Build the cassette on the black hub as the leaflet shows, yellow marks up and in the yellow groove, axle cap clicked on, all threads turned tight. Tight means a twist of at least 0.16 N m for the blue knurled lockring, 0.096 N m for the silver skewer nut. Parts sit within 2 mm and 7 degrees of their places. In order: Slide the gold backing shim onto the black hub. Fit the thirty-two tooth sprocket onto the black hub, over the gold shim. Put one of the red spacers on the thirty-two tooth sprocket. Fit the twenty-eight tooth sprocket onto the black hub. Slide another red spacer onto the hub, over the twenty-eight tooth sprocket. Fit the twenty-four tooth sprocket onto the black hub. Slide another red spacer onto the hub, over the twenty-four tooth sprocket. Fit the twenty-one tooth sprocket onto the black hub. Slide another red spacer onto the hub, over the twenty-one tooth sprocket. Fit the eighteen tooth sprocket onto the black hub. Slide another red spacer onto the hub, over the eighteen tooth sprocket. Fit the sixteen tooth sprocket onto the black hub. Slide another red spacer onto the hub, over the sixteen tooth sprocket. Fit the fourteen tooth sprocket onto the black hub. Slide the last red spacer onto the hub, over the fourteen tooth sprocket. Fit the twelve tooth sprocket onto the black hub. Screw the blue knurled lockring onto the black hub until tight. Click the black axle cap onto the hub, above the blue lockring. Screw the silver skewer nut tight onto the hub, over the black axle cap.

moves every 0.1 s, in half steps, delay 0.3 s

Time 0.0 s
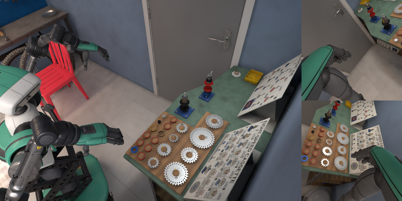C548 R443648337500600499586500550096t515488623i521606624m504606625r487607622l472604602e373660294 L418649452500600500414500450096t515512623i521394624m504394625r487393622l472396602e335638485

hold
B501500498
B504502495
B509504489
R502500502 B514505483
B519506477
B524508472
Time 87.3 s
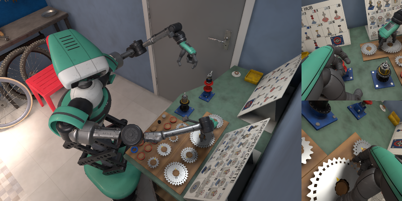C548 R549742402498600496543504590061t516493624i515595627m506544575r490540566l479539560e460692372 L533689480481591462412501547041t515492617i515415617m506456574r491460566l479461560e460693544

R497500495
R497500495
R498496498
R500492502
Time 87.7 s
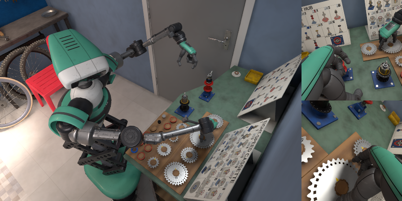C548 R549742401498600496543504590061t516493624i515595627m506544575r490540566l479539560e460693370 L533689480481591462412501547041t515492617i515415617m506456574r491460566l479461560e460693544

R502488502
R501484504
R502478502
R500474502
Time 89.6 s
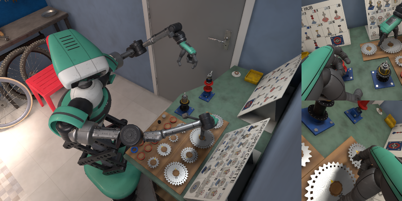C548 R549734401498600496543504590069t515488623i515602625m506544575r490540566l479539560e460690370 L533689480481591462412501547041t515492617i515415617m506456574r491460566l479461560e460693544

R498500498502508500500t500508502i500497501e492504474 L505500485
R495500493504518501500t500513502i500492502 L510500467500502500500
R492502487508526501500t500515500i500489502 L512502451
R490504484510532502500t500512496i500488500 L516504444
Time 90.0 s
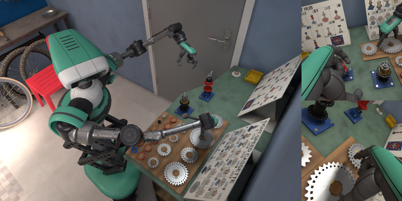C548 R549734401498600496544504590072t515488623i515606624m506544575r490540566l479539560e460690370 L533689480481591462412501547041t515492617i515415617m506456574r491460566l479461560e460693544

R490504484510536500500t500508492i500489494 L518508438502502500500
R490502484510536500500t500504494i500492492 L519512432
R489502484512536502500t499502496 L520516430500502498500
R489502484512536502500t499503500i500496498m500500499l500500499 L522522431
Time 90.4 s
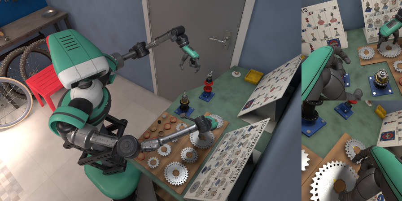C548 R547735399497600502561500579047t516506622i515591625m506544575r490540566l479539560e457694359 L536690470480591463412501548041t515492617i515415617m506456574r491460566l479461560e465694539

R489504484512538502500t500500499i500500499 L521526433500502498500
R489504484510538502500t499499500 L519530432
R489504484510536502500t500499499e474502461 L519534434500502500500
R489504484510536502500i500501500m500500501e476498463 L519536436500504500500
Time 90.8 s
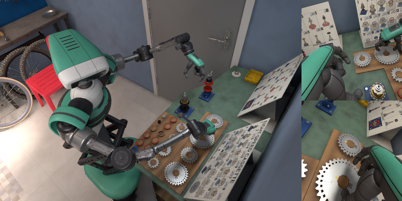C548 R545735396498600509577496563040t515509618i515585618m506544574r490540566l479539560e451698347 L540693457480591464413500549041t515492617i515415617m506456574r491460566l479461560e471695530

R489502482510538502500 L518540440
R489504484510538502500 L518542440500502498500
R489504484510536502500l500500501 L518546442500502498500e512508465
R489502484510536502500 L516546440
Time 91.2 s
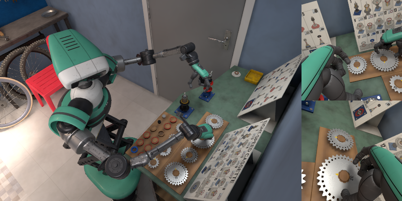C548 R543736393500599516591493540041t515509617i515585618m506544574r490540566l479539559e446699339 L544700444479591465414500551041t515492617i515415617m506456574r491460566l479461560e476697521

R489502484510538502500 L518544442500502498500
R488504486510538502500 L516546442
R489504484510536502500 L517546444500502498500
R489502484510536502500 L517548446
